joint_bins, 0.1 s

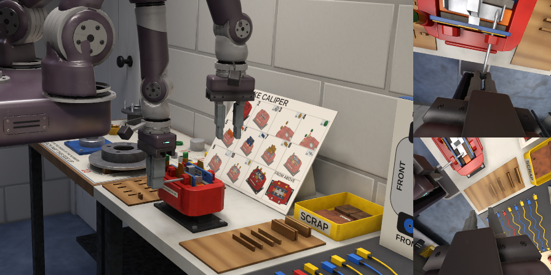R joints 0 15 31 108 0 26 -70, 393 -193 256, 1 0 -100, 94 -34 1, 28. L joints -44 42 31 102 2 6 42, 298 -44 112, 0 0 -100, 0 -100 0, 13. Torso joints 850. Base. Camera -314 -1185 557, 53 81 -25, 84 -54 4

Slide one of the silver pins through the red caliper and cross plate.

128 128 128 128 128 128 128 76 130 130 127 125 128 130 126 1 128 128 128 128
